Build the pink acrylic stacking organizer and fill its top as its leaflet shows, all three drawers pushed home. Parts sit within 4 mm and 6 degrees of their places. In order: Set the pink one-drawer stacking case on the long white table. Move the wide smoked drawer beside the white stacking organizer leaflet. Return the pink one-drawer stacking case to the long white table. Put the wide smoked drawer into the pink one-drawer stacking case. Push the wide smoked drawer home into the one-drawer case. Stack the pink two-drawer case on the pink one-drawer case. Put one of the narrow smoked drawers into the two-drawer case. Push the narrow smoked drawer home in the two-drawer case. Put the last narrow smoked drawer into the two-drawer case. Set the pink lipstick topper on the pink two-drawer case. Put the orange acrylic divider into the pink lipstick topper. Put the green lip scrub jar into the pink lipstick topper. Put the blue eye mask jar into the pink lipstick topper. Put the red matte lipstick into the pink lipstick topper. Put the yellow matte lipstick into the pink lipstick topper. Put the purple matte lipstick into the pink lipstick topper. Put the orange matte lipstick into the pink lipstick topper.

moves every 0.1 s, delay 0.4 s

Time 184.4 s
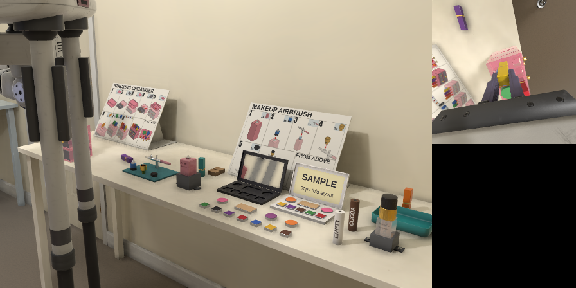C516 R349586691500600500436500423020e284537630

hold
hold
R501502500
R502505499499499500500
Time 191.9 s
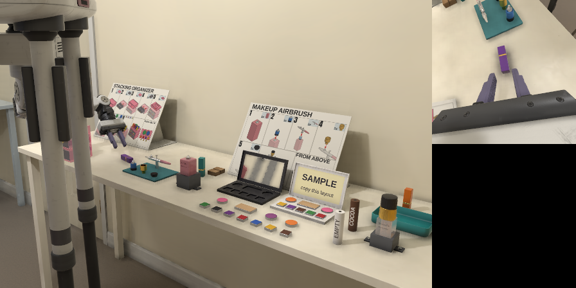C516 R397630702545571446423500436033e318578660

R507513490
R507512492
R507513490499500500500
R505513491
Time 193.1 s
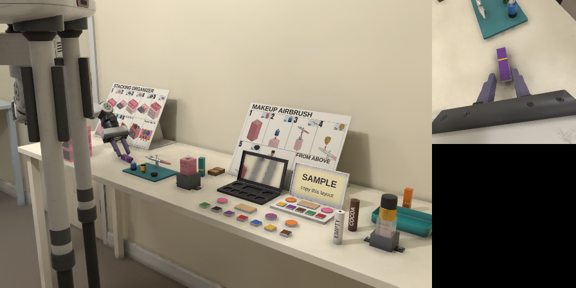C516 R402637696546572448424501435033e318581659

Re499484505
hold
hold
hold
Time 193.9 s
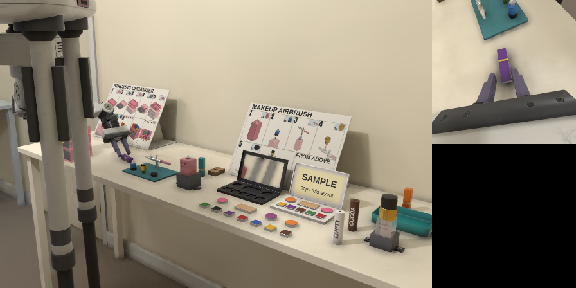C516 R402637696546572448424501435033e318576660

R493488509
R494490508500501499500
R495492507
R497495504
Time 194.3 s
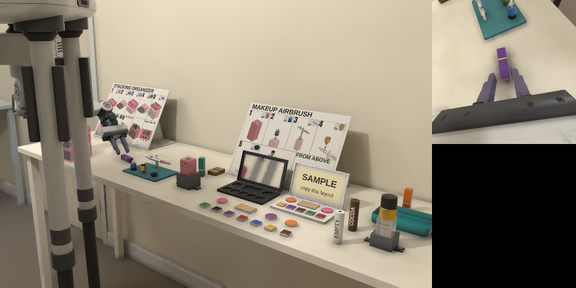C516 R399634699545571446424500435033e318574661

hold
hold
hold
R504508495500500501500
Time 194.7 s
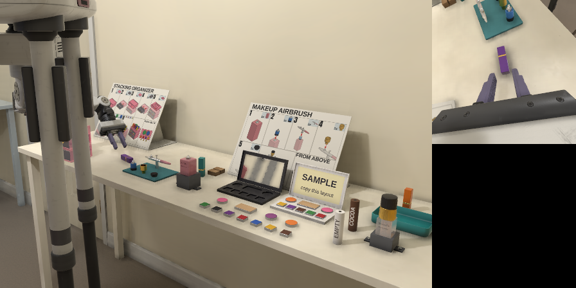C516 R397630702546571446423501436033e318572662

R508514489500499501500
R509516488
R507514490
R507512491
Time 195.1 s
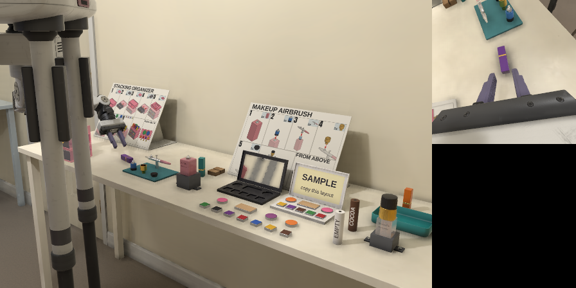C516 R397631701545571446423500436033e318573662

R507511492
R507510492
R506509493
R503506496
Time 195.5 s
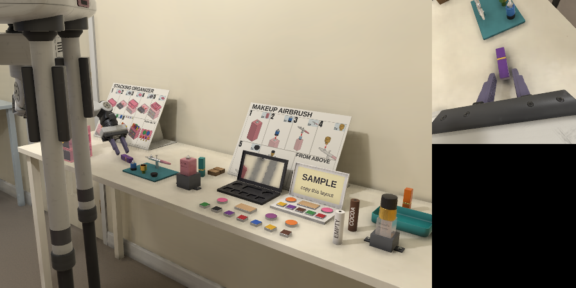C516 R401637696545571446424500436033e318576660

hold
R501505497
hold
R500504497
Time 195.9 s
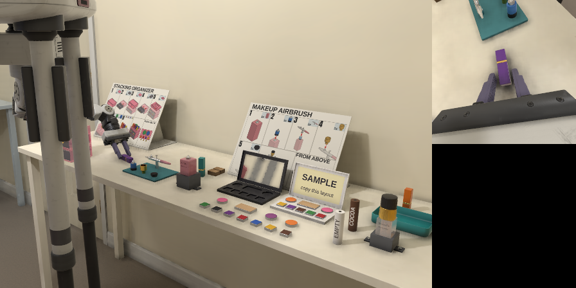C516 R403639694545572447424501435033e318577660

R497499501498500501500
R493493505
R491487510499501500500
R489483512
R490483512
R491486512499500499500
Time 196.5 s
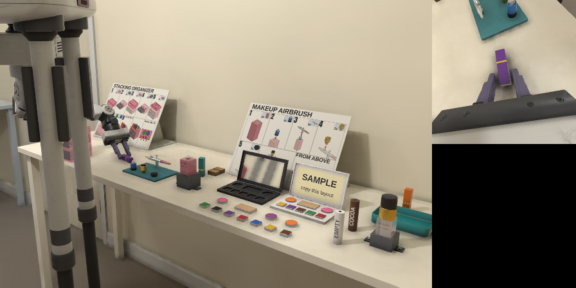C516 R402639695545571446424499435033e318577660

R496492507
R499497503
hold
R500500500
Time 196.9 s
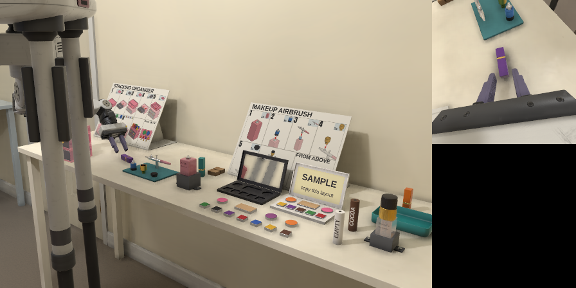C516 R398632700545571446423499436033e318573662

R501501499
R504507495501500500500
R507513490502500501500
R508514489
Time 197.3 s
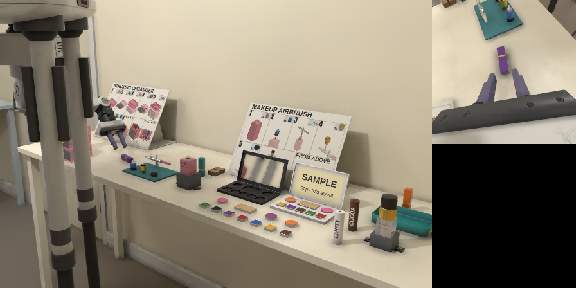C516 R397631701545570445423499436033e318573662

R507512491
R506510492
R506509493
R506509493
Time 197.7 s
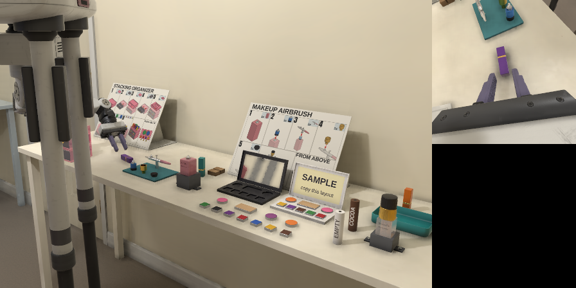C516 R399633699545571446423500436033e318574661

R506509494
R504508495500500500500
hold
R500504498
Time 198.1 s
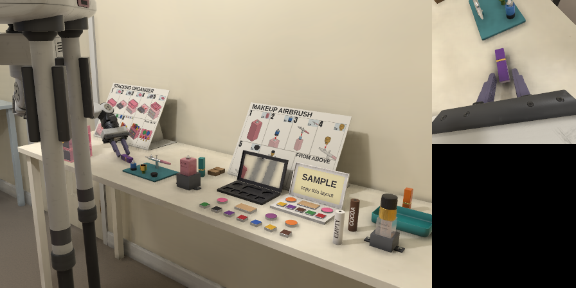C516 R402639695545571446423500436033e318576660

hold
R499503498
R496499502
R493493506
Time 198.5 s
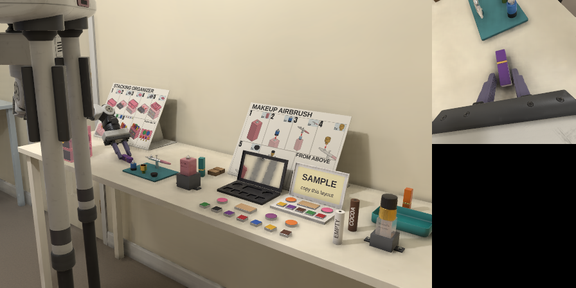C516 R403640694545572447423501436033e318577660

R491488509499500500500
R490485511499500500500
R490486511498500499500
R492488510
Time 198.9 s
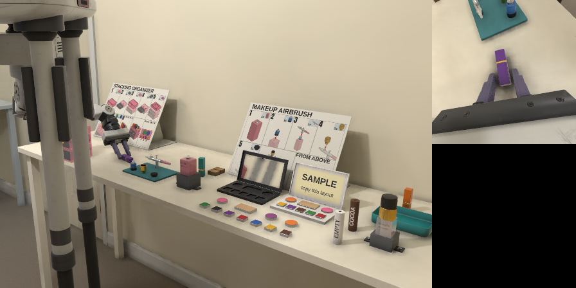C516 R402639695545572446423500436033e318576660

R495492506
R498497502499501500500
hold
R501501500500500500500
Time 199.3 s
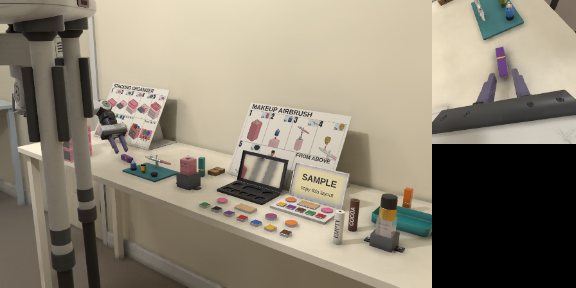C516 R398633699546570445423499436033e318573661

hold
hold
R504505496501499501500
R508510493502499501500
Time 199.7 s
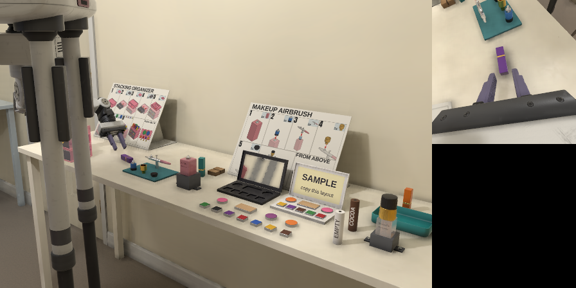C516 R397632701545569444423499436033e318573662

R508511491
R507511492501500500500
R506511492
R506510493
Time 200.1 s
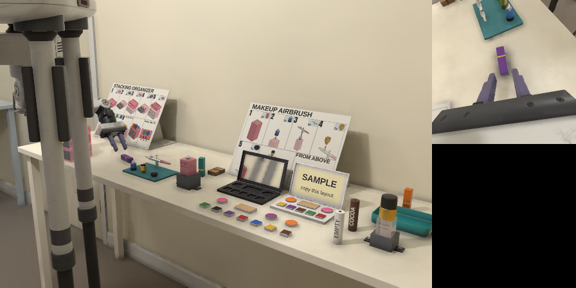C516 R399634699545571446424499436033e318574661

R506509493
R506508493
R504507495
hold
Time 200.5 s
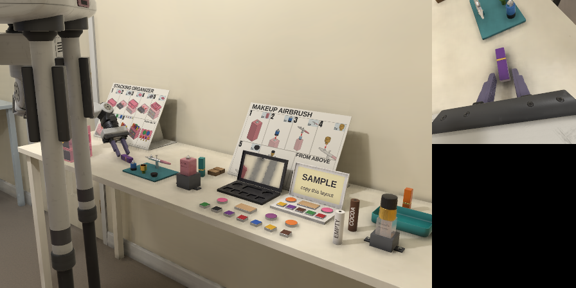C516 R401638696545571446424500436033e318576661

hold
hold
hold
hold
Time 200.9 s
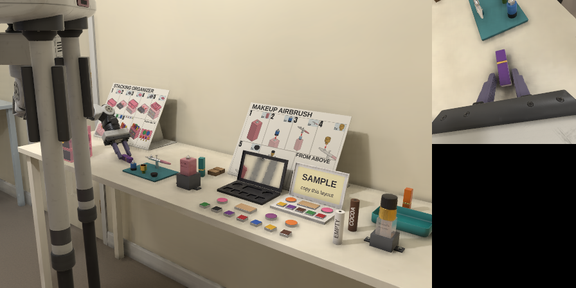C516 R403640694545572447424500435033e318577660

R497499501
R493494505
R491489509
R490487510499500500500
R490487509498500500500
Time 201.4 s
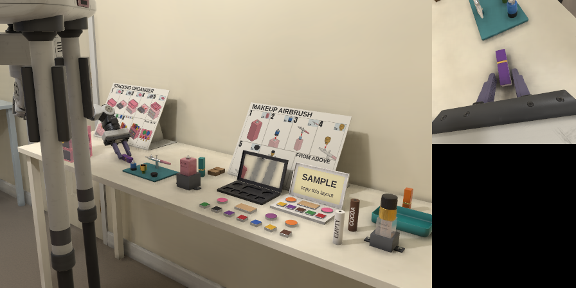C516 R402639695545572447424500436033e318577660

R491489509497501499500
R495494506
hold
R500500500
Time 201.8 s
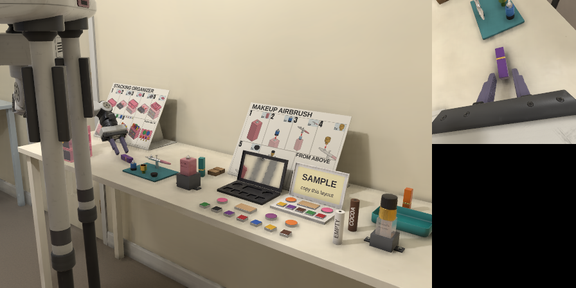C516 R398634698545571445424499436033e318574661

hold
R500501499
R503504497501500501500
R507506494503499501500
R508508493
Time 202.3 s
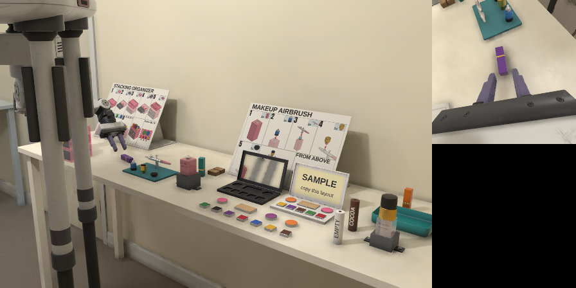C516 R397633700545569444423499436033e319573662

R507510493
R506510493501500500500
R506510493
R506509493
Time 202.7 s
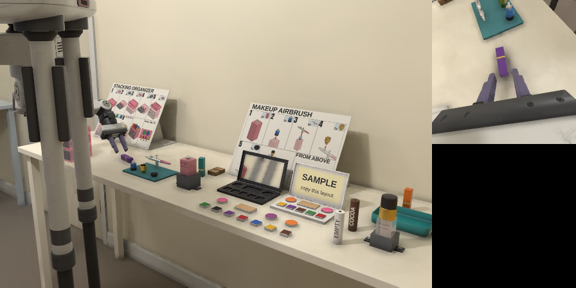C516 R399635698545571446423500436033e318574661

R506508493e501508498
R504507495
hold
hold
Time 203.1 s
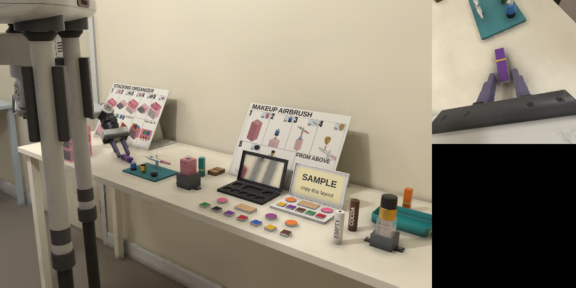C516 R402639695545572447423500436033e318576660

hold
hold
R497498502
R493493507498500500500
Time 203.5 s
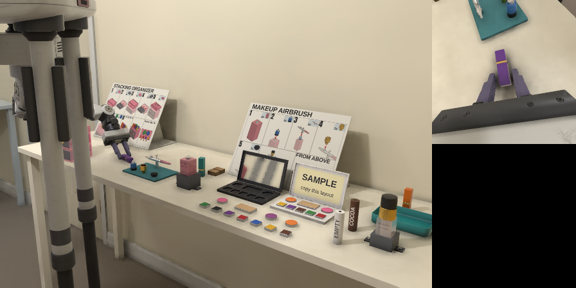C516 R403640694545572447424501436033e318577660

R491488511
R491487510499500500500
R491489508498501500500
R492493507497501499500
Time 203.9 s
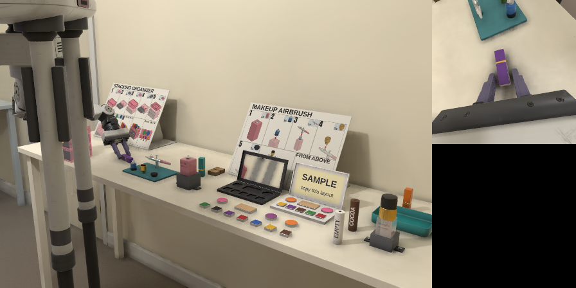C516 R401639695545571446424500436033e318577660

R495496504
R498499501499500500500
R500500500
hold
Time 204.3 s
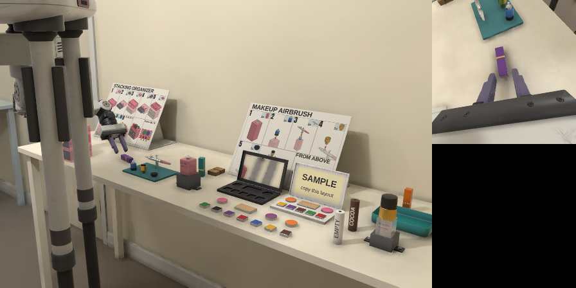C516 R398634699545569444423498436033e319575661

hold
hold
R502502499501500500500
R505504497503500500500
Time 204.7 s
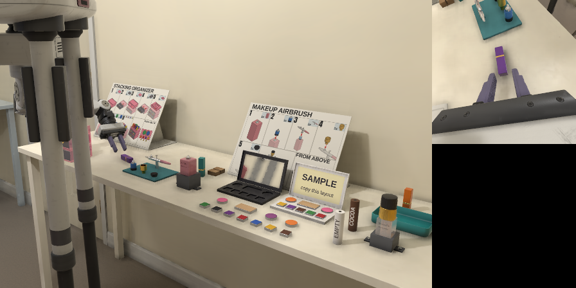C516 R397633700545569443423498436033e319574662

R507506495
R507508493501500501500
R507510493
R506510493
R506509493
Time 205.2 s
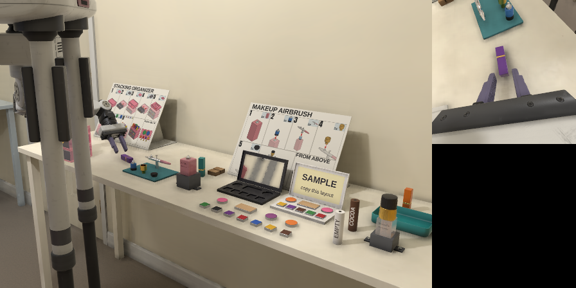C516 R399635698545570445423499436033e318575661

R505508494
R503506495
R502505496500500500500
R501504498
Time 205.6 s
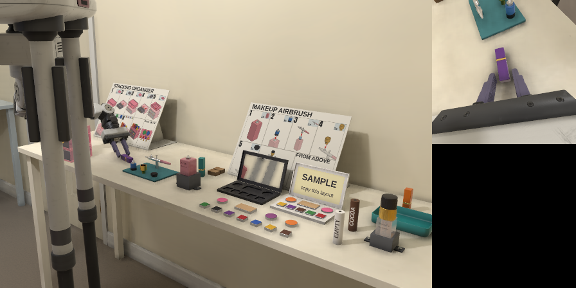C516 R402639695544571445423499436033e319577661

hold
R499503499
R496499502
R493494506
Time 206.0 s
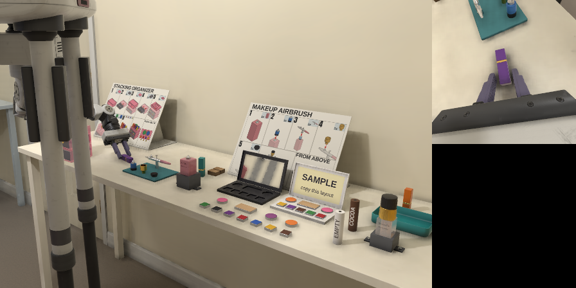C516 R403639695545572446423500436033e318577661

R492489509499500500500
R491487510499500499500
R492491507497500499500
R493496504496501499500
R496499502
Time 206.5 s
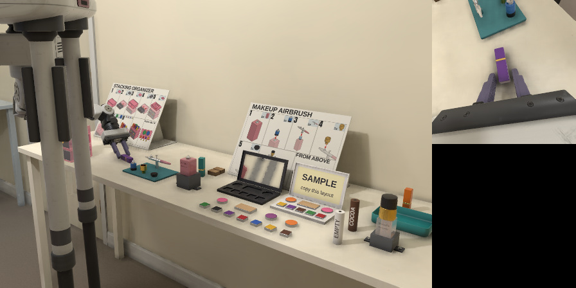C516 R401639696545571446423499436033e318577661

hold
hold
hold
Re500489503
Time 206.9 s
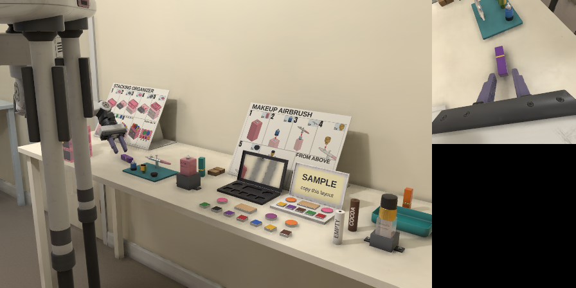C516 R397634699545568443423498436033e319575662

R501500499e501473508
R501500499e503469509
Re506469509
Re508469509
R500501500499500500500e512470509
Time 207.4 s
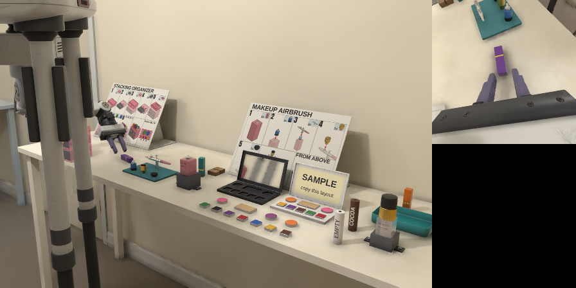C516 R397635699545568443423498437033e319570663

Re510478506
hold
hold
hold
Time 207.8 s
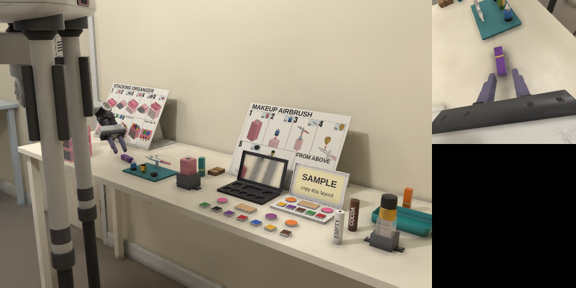C516 R397635699545568443423498437033e323557667

R503499499502499501500
R505499497504499501500
R506502495
R507506494502499500500
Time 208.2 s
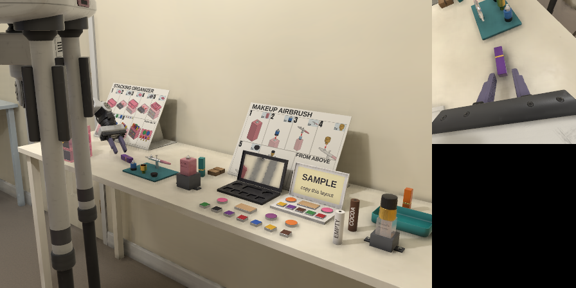C516 R397635699545568442423498436033e324554668

R507509493
R506509493
R506509493
R505509494
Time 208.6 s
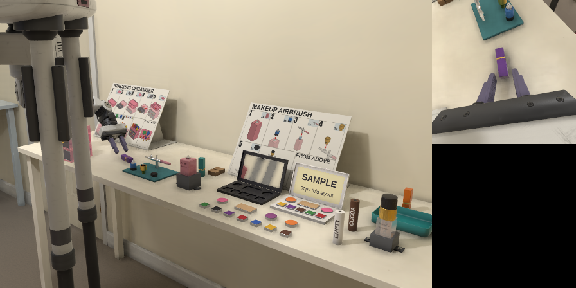C516 R399635698545571445423499436033e323552667

R503505496
hold
R500500500
hold
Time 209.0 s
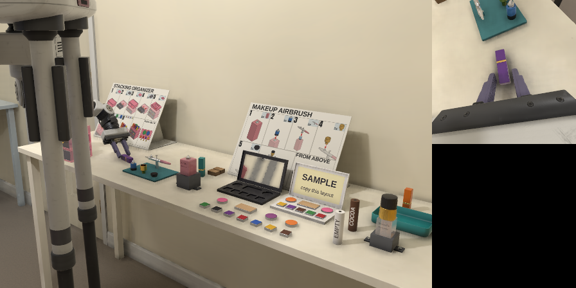C516 R402639695546571446424500435033e323554667

R500500500500500500467
hold
hold
hold
hold
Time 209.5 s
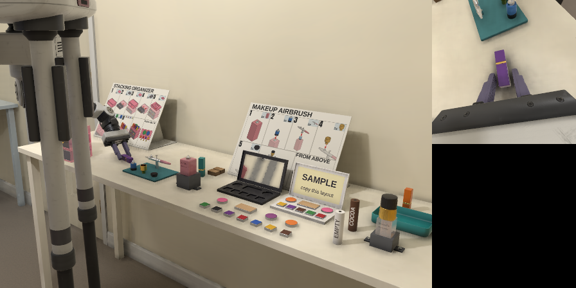C516 R403640694546571446424500435033e323554667

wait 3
R500484500
R500469500
R499464500
R499470500
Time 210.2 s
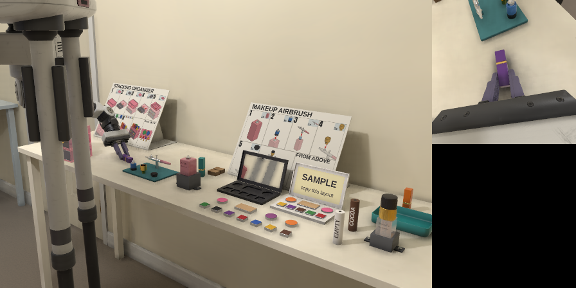C516 R403640694546571446424500435020e323554667

R500482500
hold
hold
R500500501
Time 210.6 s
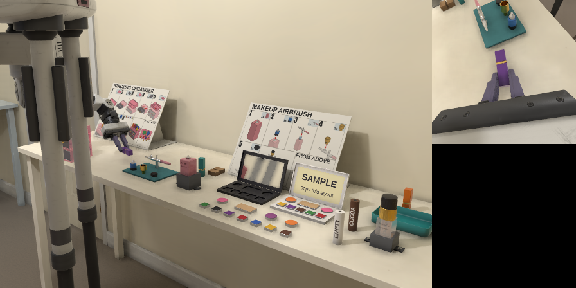C516 R403628694546571447424500435020e321546666

R500498501
R499486500501501500500
R497472500502501500500
R492460500507503498500
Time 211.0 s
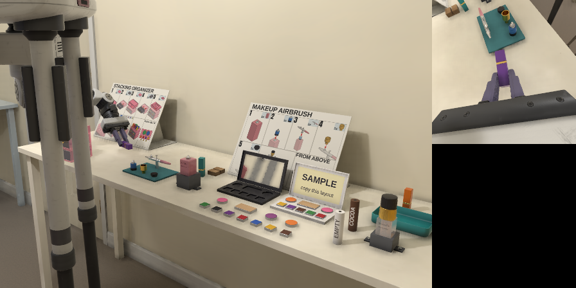C516 R403625694546571446424500435020e320545666

R486454499512505496500e481462482
R477454500518507494500
R471457500523510493500
R466464500527512493500e460479460
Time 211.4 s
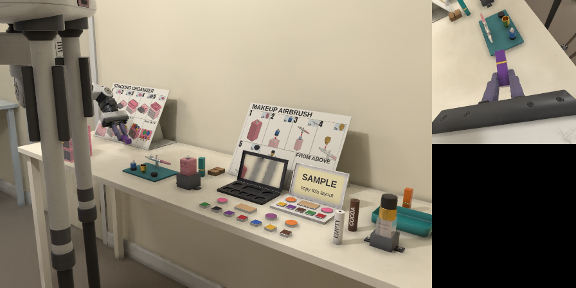C516 R401614694545573449422504437020e317537663

R463469500529514494500e457490455
R462471500531515496500e459494452
R462472501531515497500e460504451
R462473501531515498500e464508450
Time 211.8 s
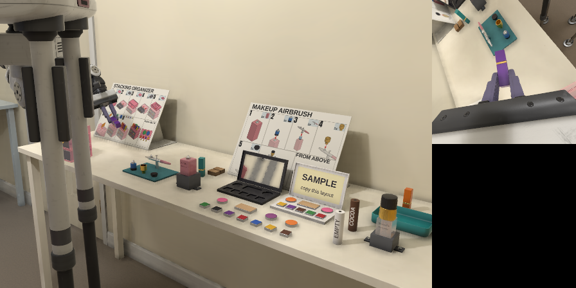C516 R391597694546582466417526451020e308525653

R462473501531515500500e469506448
R462475501531515502500
R462478500531515504500
R462484500531514505500
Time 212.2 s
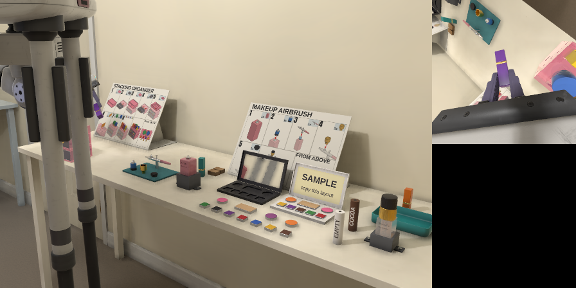C516 R375585694546589495412545488020e290522633

R461490501531514507500
R461499501531514509500
R464508500529512509500
R474524500521508507500
